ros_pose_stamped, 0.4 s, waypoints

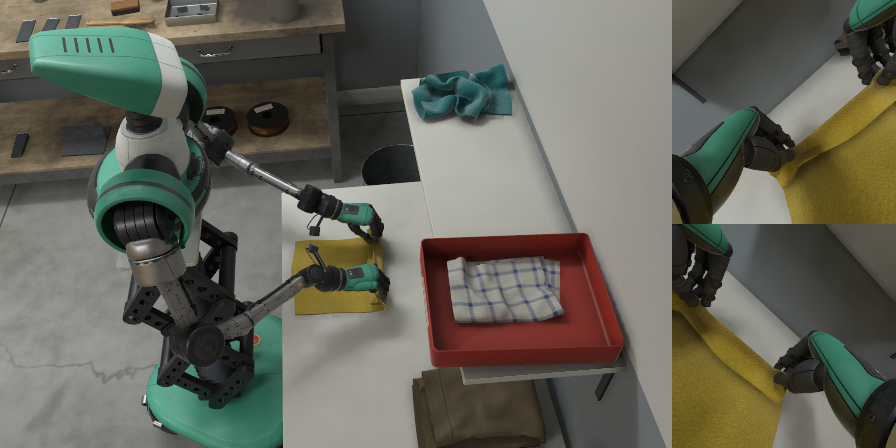R 499 -102 828, 42 4 -91, 89 17 42, 2, tips 15 38 126, 22 55 127, 3 54 127, -12 47 122, -27 49 109. L 508 74 828, 42 -8 -91, -88 19 -42, 0, tips 16 -37 125, 23 -52 126, 4 -51 126, -12 -47 122, -28 -49 109. Base. Camera 393 -1133 2241, 1 67 -74, 100 -7 -6
right_pose: {position: {x: 0.4992, y: -0.1018, z: 0.8281}, orientation: {x: 0.625, y: 0.750, z: 0.155, w: 0.153}}
right_gripper: {position: 0.0016}
right_thumb: {thumb_x: 0.0154, thumb_y: 0.0379, thumb_z: 0.1257}
right_index: {index_x: 0.0221, index_y: 0.0552, index_z: 0.1270}
right_middle: {middle_x: 0.0026, middle_y: 0.0538, middle_z: 0.1271}
right_ring: {ring_x: -0.0123, ring_y: 0.0467, ring_z: 0.1218}
right_little: {little_x: -0.0274, little_y: 0.0490, little_z: 0.1090}
left_pose: {position: {x: 0.5077, y: 0.0738, z: 0.8284}, orientation: {x: -0.614, y: 0.759, z: -0.165, w: 0.142}}
left_gripper: {position: 0.0000}
left_thumb: {thumb_x: 0.0163, thumb_y: -0.0373, thumb_z: 0.1251}
left_index: {index_x: 0.0231, index_y: -0.0518, index_z: 0.1262}
left_middle: {middle_x: 0.0036, middle_y: -0.0506, middle_z: 0.1256}
left_ring: {ring_x: -0.0121, ring_y: -0.0472, ring_z: 0.1218}
left_little: {little_x: -0.0276, little_y: -0.0489, little_z: 0.1090}
base: {forward: 0.0000, left: 0.0000, turn_left: 0.000}

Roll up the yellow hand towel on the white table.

right_pose: {position: {x: 0.4938, y: -0.1017, z: 0.8272}, orientation: {x: 0.623, y: 0.748, z: 0.160, w: 0.162}}
right_gripper: {position: 0.0000}
right_thumb: {thumb_x: 0.0169, thumb_y: 0.0581, thumb_z: 0.1183}
right_index: {index_x: 0.0203, index_y: 0.0426, index_z: 0.1222}
right_middle: {middle_x: 0.0038, middle_y: 0.0462, middle_z: 0.1233}
right_ring: {ring_x: -0.0123, ring_y: 0.0472, ring_z: 0.1217}
right_little: {little_x: -0.0275, little_y: 0.0495, little_z: 0.1089}
left_pose: {position: {x: 0.5029, y: 0.0746, z: 0.8282}, orientation: {x: -0.610, y: 0.757, z: -0.173, w: 0.157}}
left_thumb: {thumb_x: 0.0165, thumb_y: -0.0556, thumb_z: 0.1185}
left_index: {index_x: 0.0202, index_y: -0.0387, index_z: 0.1208}
left_middle: {middle_x: 0.0041, middle_y: -0.0455, middle_z: 0.1230}
left_ring: {ring_x: -0.0120, ring_y: -0.0470, ring_z: 0.1218}
left_little: {little_x: -0.0270, little_y: -0.0489, little_z: 0.1089}
base: {forward: -0.0001, left: 0.0000, turn_left: 0.000}
